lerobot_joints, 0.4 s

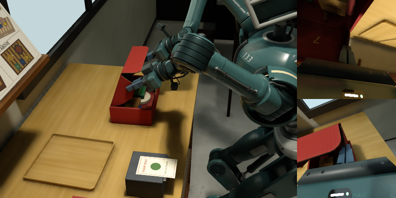R joints 132 26 -128 126 -131 68 117, 508 -109 960, 85 -4 -53, -6 -100 -3, 2. L joints 132 22 -128 125 -130 69 120, 510 97 960, 85 6 -52, -8 100 -2, 2. Torso joints 268. Base. Camera 220 1124 1644, 18 -80 -57, -98 -20 -3
{"right_j1.pos": 131.6, "right_j2.pos": 26.4, "right_j3.pos": -127.8, "right_j4.pos": 126.3, "right_j5.pos": -130.8, "right_j6.pos": 68.1, "right_j7.pos": 117.3, "right_grip.pos": 2, "left_j1.pos": 132.2, "left_j2.pos": 21.8, "left_j3.pos": -128.4, "left_j4.pos": 124.6, "left_j5.pos": -129.7, "left_j6.pos": 68.9, "left_j7.pos": 120.2, "left_grip.pos": 2, "t1.pos": 268.4, "forward.pos": 0.0, "left.pos": 0.0, "turn_left.pos": 0.0}

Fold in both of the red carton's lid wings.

{"right_j1.pos": 123.4, "right_j2.pos": 22.7, "right_j3.pos": -132.4, "right_j4.pos": 130.9, "right_j5.pos": -152.9, "right_j6.pos": 81.3, "right_j7.pos": 131.6, "right_grip.pos": 0, "left_j1.pos": 125.2, "left_j2.pos": 16.6, "left_j3.pos": -133.6, "left_j4.pos": 128.5, "left_j5.pos": -149.2, "left_j6.pos": 81.6, "left_j7.pos": 135.6, "left_grip.pos": 0, "t1.pos": 268.3, "forward.pos": -0.1, "left.pos": -0.1, "turn_left.pos": 0.0}
